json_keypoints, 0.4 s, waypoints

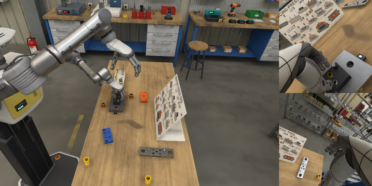R 659 130 573, 0 0 -100, 100 0 0, 104, tips 9 -10 133, 25 112 135, 7 113 135, -11 113 131. L 468 474 65, 3 -1 -100, -100 -1 -3, 35, tips 14 -25 134, 26 -77 135, 7 -75 135, -11 -45 65. Base. Camera 920 -565 1031, -20 75 -63, 96 29 3
{"right": {"points": [658.9, 130.1, 692.7, 596.8, 129.8, 572.8, 720.5, 129.9, 572.6], "thumb": [8.8, -10.0, 133.1], "index": [24.9, 112.2, 134.9], "middle": [6.5, 112.7, 135.3], "ring": [-11.4, 113.1, 131.3]}, "left": {"points": [464.6, 475.1, 184.5, 441.2, 473.7, 63.7, 495.7, 474.2, 65.4], "thumb": [14.4, -25.4, 134.0], "index": [26.0, -77.0, 135.3], "middle": [7.1, -75.3, 135.1], "ring": [-10.8, -44.8, 65.4]}, "base": [0.0, 0.0, 0.000]}

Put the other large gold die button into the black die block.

{"right": {"points": [658.8, 129.9, 692.7, 596.8, 129.8, 572.8, 720.5, 129.8, 572.6]}, "left": {"points": [464.4, 465.5, 206.7, 425.1, 467.6, 85.0, 513.2, 461.8, 88.5], "thumb": [12.0, -8.0, 133.5], "index": [26.0, -93.0, 135.3], "middle": [7.2, -91.9, 135.3], "ring": [-10.8, -43.7, 70.5]}}
